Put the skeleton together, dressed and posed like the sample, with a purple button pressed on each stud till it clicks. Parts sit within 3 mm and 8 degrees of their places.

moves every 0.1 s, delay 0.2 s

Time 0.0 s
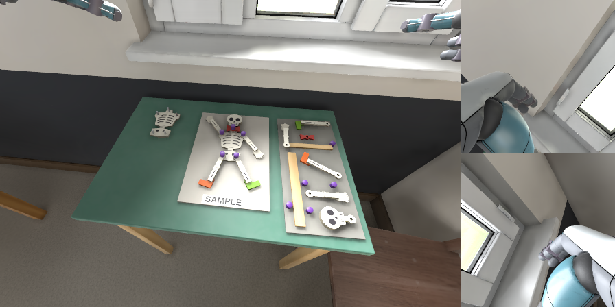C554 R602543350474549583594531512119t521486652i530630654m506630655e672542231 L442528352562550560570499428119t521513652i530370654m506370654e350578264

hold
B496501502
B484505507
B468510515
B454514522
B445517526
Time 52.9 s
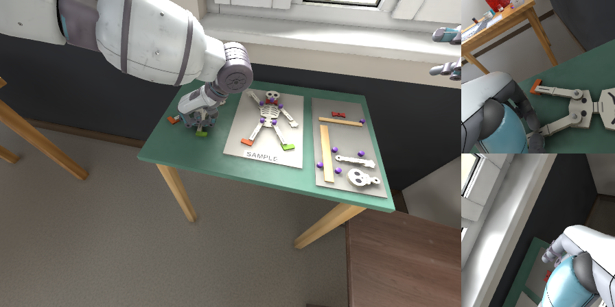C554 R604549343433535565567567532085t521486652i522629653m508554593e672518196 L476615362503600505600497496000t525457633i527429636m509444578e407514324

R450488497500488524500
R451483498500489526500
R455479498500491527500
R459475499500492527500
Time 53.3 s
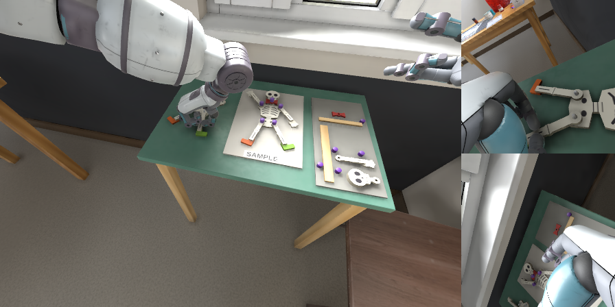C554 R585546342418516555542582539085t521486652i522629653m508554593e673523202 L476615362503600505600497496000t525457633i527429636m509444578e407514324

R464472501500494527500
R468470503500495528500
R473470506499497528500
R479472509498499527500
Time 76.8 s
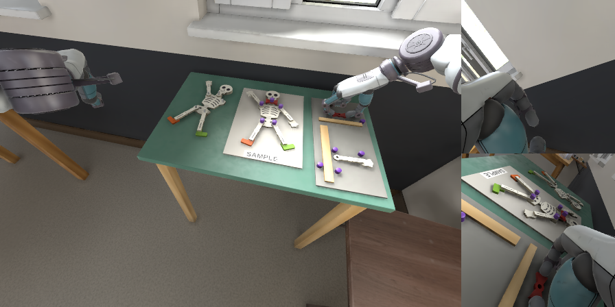C554 R597618376501600501402501520020t525529633i525586635m508554586e656533272 L410580360479590537544543421008t525462633i526421636m509446593e337522256

R500494500
R500489500e500494501
R497484501m500501499e500491500
R486477503500502500500e498488503
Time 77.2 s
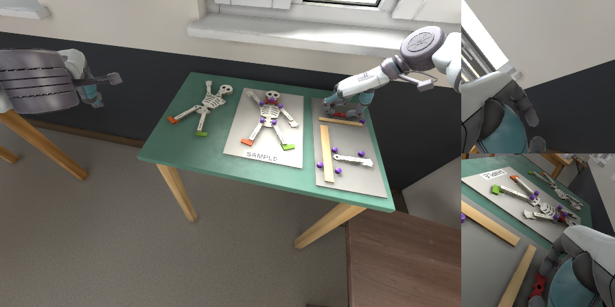C554 R597616376501600501402501520020t524529633i525586635m508554582e656532272 L410580360479590537544543421008t525462633i526421636m509446593e337522256

R472473507500503500500e494487509
R458480511500505500500e490490515
R450492513500506500500e486491520
R448500513499507500500e484493522
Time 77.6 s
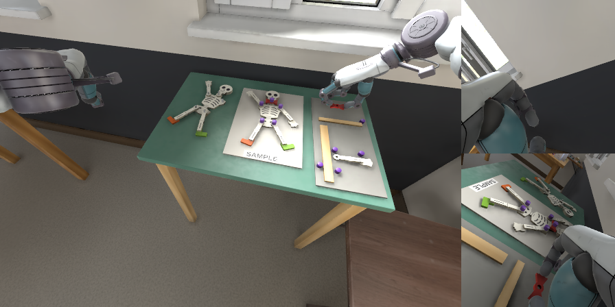C554 R590607378501600501403501523020t524529633i525586635m508555581e656528273 L410580360479590537544543421008t525462633i526421636m509446593e337522256

R448500514500507501500e482493524
R448501513500507501500e481495524
R448500513501506500500e478492526
R447499513501506500500e477491525
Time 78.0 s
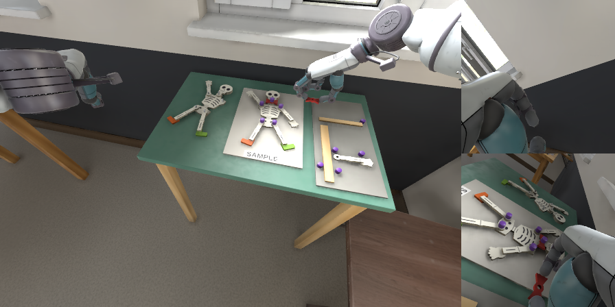C554 R569607383501600500405501532020t524529633i525586635m508555581e649525282 L410580360479590537544543421008t525462633i526421636m509446593e337522256

R447500513501507500500e475489525
R448499513501507501500e472490527
R448500513501507501500e470489527
R448501513501507501500e467487527
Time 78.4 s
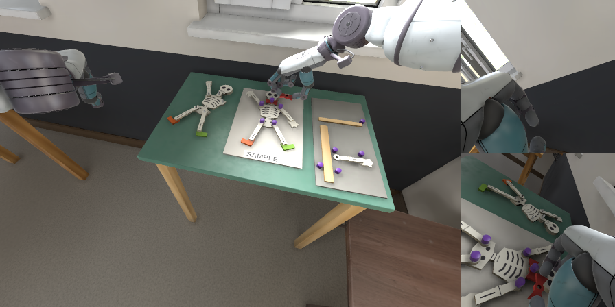C554 R548607389501600500409501541020t524529633i525586635m508555581e640522293 L410580360479590537544543421008t525462633i526421636m509446593e337522256

R447500514501507500500
R448498514501507500500
R448501513500506500500e459487526
R448501513501506500500e456485525
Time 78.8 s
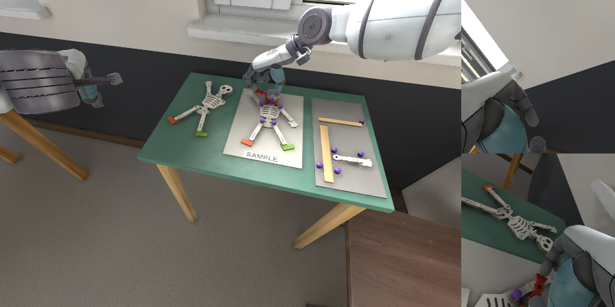C554 R527607394501600500413500549020t524529633i525586635m508555581e626517304 L410580360479590537544543421008t525462633i526421636m509446593e337522256

R448500514501507500500e455485523
R448499513501507500500e454487521
R450502512501507500500e453488519
R459508510501505500500e460493515
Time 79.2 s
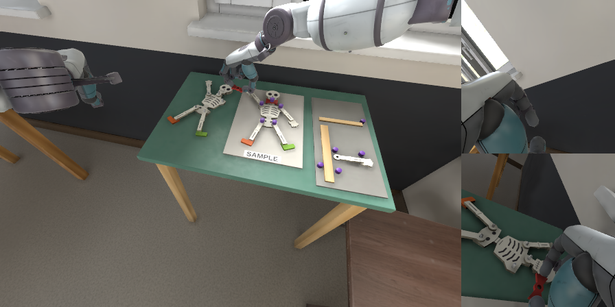C554 R506606399501600500418500557020t524529633i525586635m508555581e609511314 L410580360479590537544543421008t525462633i526421636m509446593e337522256

R472511508501504500500e469496511
R486509504e484501506
Re495501502
R501501500
